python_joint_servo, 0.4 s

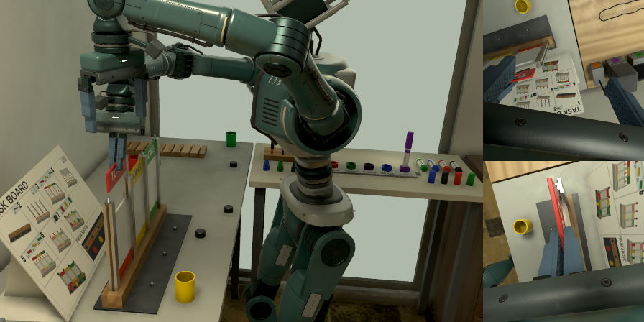R joints 100 -9 -90 56 -77 72 -10, 514 178 323, 10 36 -93, 96 -27 0, 4. L joints 142 40 -133 67 -54 101 151, 496 354 489, 0 0 -100, 70 71 0, 110. Torso joints 484. Base. Camera 449 1257 763, -19 -91 -37, -98 19 3
right.servo_j([1.746, -0.158, -1.577, 0.970, -1.343, 1.259, -0.176])
right.gripper.move(0.004)
left.servo_j([2.486, 0.703, -2.318, 1.172, -0.945, 1.770, 2.633])
left.gripper.move(0.110)
torso.move(0.484)
base.move(0.000, 0.000, 0.000)

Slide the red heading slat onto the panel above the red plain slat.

right.servo_j([1.735, -0.157, -1.585, 0.978, -1.350, 1.246, -0.171])
right.gripper.move(0.000)
